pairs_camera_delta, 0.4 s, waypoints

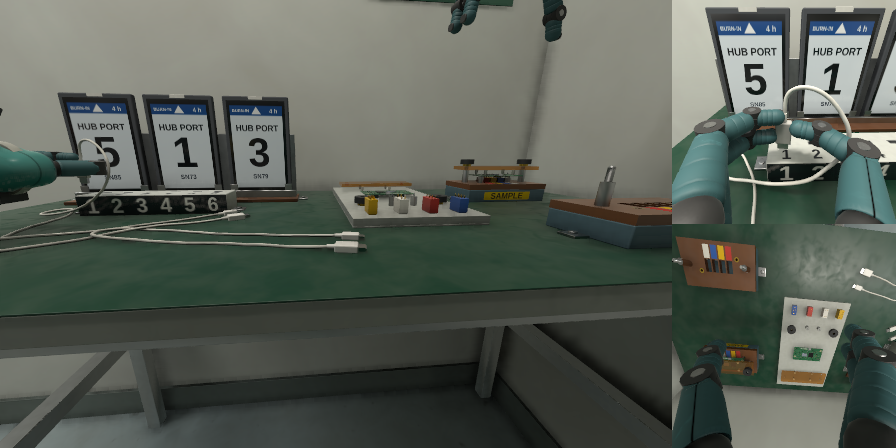R 231 -267 333, 0 97 26, -97 6 -23, 126, tips 0 -75 146, 12 74 147, -12 74 147. L -424 -99 424, -8 -26 96, 100 3 9, 8, tips 0 14 129, 12 -7 130, -12 -14 131. Base. Camera 101, 0 -97 -26

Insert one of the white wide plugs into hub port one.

R: position x=+0 y=+0 z=+0 | L: position x=-2 y=+4 z=+18 rotation rx=-1.4 ry=-0.9 rz=-2.3 grip=-8 thumb thumb_x=+0 thumb_y=-23 thumb_z=-18 index index_x=+0 index_y=+19 index_z=-13 middle middle_x=+0 middle_y=+21 middle_z=-13 | base forward=+0 left=+0 turn_left=+0.0
